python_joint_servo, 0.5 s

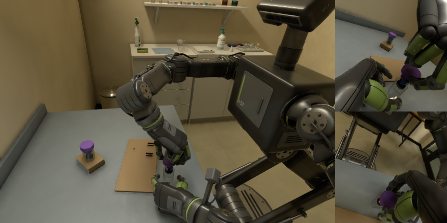R joints 96 -12 -88 50 127 -100 -93, 404 129 865, 5 -6 -100, -94 32 -7, 33, tips 14 22 124, 24 69 125, 7 70 125, -10 43 55, -22 42 51. L joints 22 70 -38 117 116 -28 18, 408 149 802, -17 -87 -46, -98 20 -1, 32, tips 15 -15 125, 15 -79 126, 6 -43 74, -10 -40 66, -21 -39 59. Torso joints 255. Base. Camera 500 518 1272, -18 -83 -53, -98 18 5
right.servo_j([1.671, -0.212, -1.534, 0.879, 2.210, -1.739, -1.631])
right.gripper.move(0.033)
right.move_thumb(0.014, 0.022, 0.124)
right.move_index(0.024, 0.069, 0.125)
right.move_middle(0.007, 0.070, 0.125)
right.move_ring(-0.010, 0.043, 0.055)
right.move_little(-0.022, 0.042, 0.051)
left.servo_j([0.386, 1.214, -0.671, 2.050, 2.020, -0.483, 0.314])
left.gripper.move(0.032)
left.move_thumb(0.015, -0.015, 0.125)
left.move_index(0.015, -0.079, 0.126)
left.move_middle(0.006, -0.043, 0.074)
left.move_ring(-0.010, -0.040, 0.066)
left.move_little(-0.021, -0.039, 0.059)
torso.move(0.255)
base.move(0.000, 0.000, 0.000)

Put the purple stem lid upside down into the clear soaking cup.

right.servo_j([1.648, -0.209, -1.541, 0.889, 2.193, -1.723, -1.636])
right.gripper.move(0.018)
right.move_thumb(0.017, 0.049, 0.116)
right.move_index(0.022, 0.056, 0.121)
right.move_middle(0.006, 0.055, 0.120)
right.move_ring(-0.011, 0.042, 0.056)
left.servo_j([0.400, 1.198, -0.704, 2.062, 1.965, -0.460, 0.354])
left.move_thumb(0.015, -0.014, 0.125)
left.move_index(0.015, -0.080, 0.126)
left.move_middle(0.006, -0.044, 0.074)
left.move_little(-0.021, -0.039, 0.060)
